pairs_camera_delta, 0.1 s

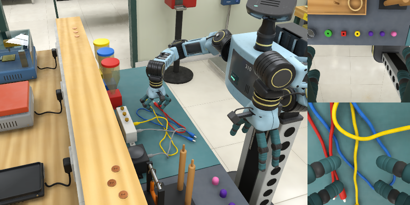R 9 32 1418, -1 82 57, -94 19 -29, 39, tips 19 -27 112, 19 27 112, -19 27 112, -19 -28 112. L 255 112 758, -1 82 57, -31 -55 78, 112, tips 19 66 131, 19 -66 131, -19 -66 131, -19 66 131. Base. Camera 1690, 1 -82 -57

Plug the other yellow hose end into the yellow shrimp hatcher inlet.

R: position x=+0 y=+1 z=-2 rotation rx=+0.1 ry=+0.0 rz=+0.0 grip=+1 thumb thumb_x=+0 thumb_y=-1 thumb_z=+0 index index_x=+0 index_y=+0 index_z=+0 middle middle_x=+0 middle_y=+0 middle_z=+0 ring ring_x=+0 ring_y=+0 ring_z=+0 | L: position x=+0 y=+2 z=-1 rotation rx=+0.1 ry=+0.0 rz=+0.0 | base forward=+1 left=-19 turn_left=+0.1
